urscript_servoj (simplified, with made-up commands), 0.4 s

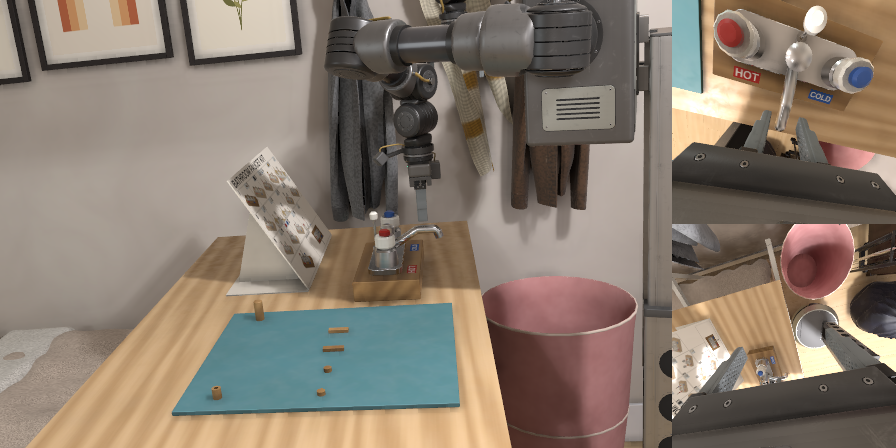R joints 150 57 -131 128 -82 31 -132, 380 -400 410, 0 0 -100, -97 -24 0, 110. L joints 93 -9 -111 101 -68 -1 37, 393 -43 146, 0 0 -100, 29 -96 0, 36. Torso joints 925. Base. Camera -57 1492 575, 38 -89 -26, -92 -37 -10
right: servoj([2.6263, 0.9884, -2.2949, 2.2371, -1.4280, 0.5407, -2.2957])
right: rq_move(0)
left: servoj([1.6272, -0.1651, -1.9429, 1.7666, -1.1850, -0.0224, 0.6453])
left: rq_move(172)
set_torso([0.925])
set_base([0.000, 0.000, 0.0000])

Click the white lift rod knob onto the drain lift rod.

left: servoj([1.5893, -0.1728, -1.9707, 1.7367, -1.1690, -0.0514, 0.6237])
set_base([0.000, 0.000, -0.0001])
